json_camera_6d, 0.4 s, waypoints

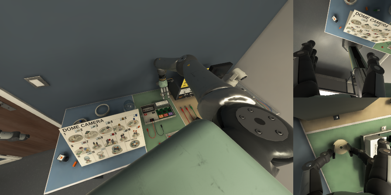R 159 -55 935, 17 68 71, 16 69 -70, 44, tips 0 -32 145, 23 90 139, 0 30 146, -23 90 139. L -426 144 257, 0 62 78, 86 -40 32, 126, tips 0 76 145, 23 -74 147, 0 -74 147, -23 -74 147. Base. Camera 758, 0 -62 -78
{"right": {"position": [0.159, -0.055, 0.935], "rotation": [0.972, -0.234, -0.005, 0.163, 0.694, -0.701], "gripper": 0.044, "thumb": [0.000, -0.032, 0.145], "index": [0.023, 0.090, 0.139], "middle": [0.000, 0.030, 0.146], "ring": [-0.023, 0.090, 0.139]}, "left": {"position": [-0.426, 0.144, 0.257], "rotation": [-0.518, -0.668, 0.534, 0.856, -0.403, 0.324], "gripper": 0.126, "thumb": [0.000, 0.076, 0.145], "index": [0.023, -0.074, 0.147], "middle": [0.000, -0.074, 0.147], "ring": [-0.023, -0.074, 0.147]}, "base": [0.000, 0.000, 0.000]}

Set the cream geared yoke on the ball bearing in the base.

{"right": {"position": [0.102, -0.051, 0.858], "rotation": [0.972, -0.233, -0.004, 0.163, 0.693, -0.702], "gripper": 0.028, "thumb": [0.000, -0.012, 0.139], "index": [0.023, 0.083, 0.143], "middle": [0.000, 0.000, 0.136], "ring": [-0.023, 0.083, 0.143]}, "left": {"position": [-0.425, 0.145, 0.256], "rotation": [-0.518, -0.669, 0.533, 0.856, -0.403, 0.325], "gripper": 0.126, "thumb": [0.000, 0.076, 0.145], "index": [0.023, -0.074, 0.147], "middle": [0.000, -0.074, 0.147], "ring": [-0.023, -0.074, 0.147]}, "base": [0.000, 0.000, 0.000]}
